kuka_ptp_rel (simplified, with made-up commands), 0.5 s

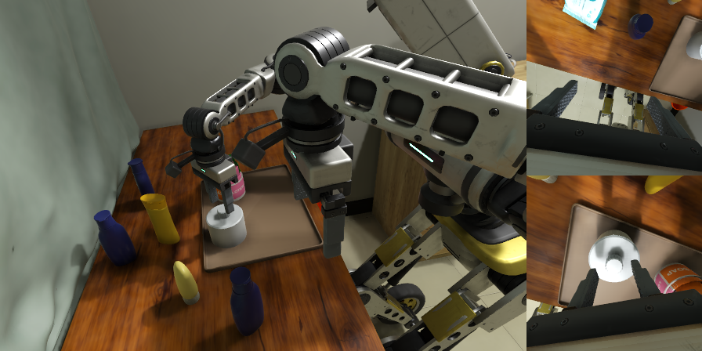R joints 112 25 -109 75 -68 87 15, 522 -138 113, 0 0 -100, 51 -86 0, 52. L joints 142 34 -111 92 -48 99 -126, 393 154 282, 0 0 -100, 0 -100 0, 110. Torso joints 230. Base. Camera 505 464 585, -12 -81 -57, -97 22 -11

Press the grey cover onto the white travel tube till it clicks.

R: PTP_REL {A1 -1.82, A2 0.34, A3 -0.84, A4 1.46, A5 -1.78, A6 -2.49, A7 0.92}
L: PTP_REL {A1 0.04, A2 0.06, A3 0.01, A4 0.08, A5 0.01, A6 -0.01, A7 0.03}
